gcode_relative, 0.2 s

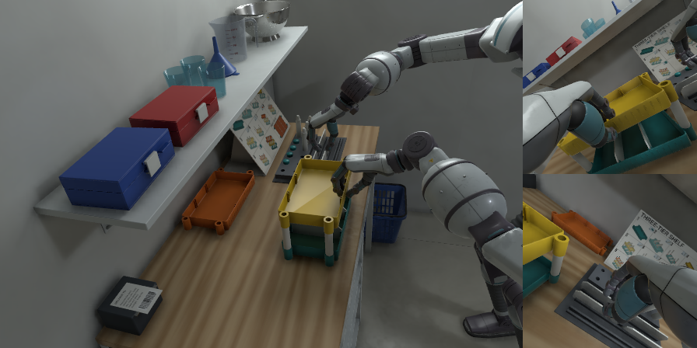R 684 -318 119, 0 0 -100, 96 -28 0, 14, tips 21 41 153, 34 75 154, 9 75 155. L 671 13 158, 39 -12 -91, -88 25 -41, 6, tips 21 -43 153, 34 -68 154, 9 -70 155. Base. Camera 870 963 883, 4 -83 -55, -99 3 -12

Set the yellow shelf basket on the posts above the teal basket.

T1 G91 G1 X4.1 Y-0.8 Z-11.3 A-0.1 B0.0 C-2.6 S13.2
T2 G91 G1 X-0.3 Y1.0 Z18.8 A0.0 B0.0 C0.0 S21.7
T2 M100 (thumb) 0.0 4.4 -0.2
T2 M100 (index) -0.9 -5.6 -0.4
T2 M100 (middle) 0.0 -5.3 -0.4
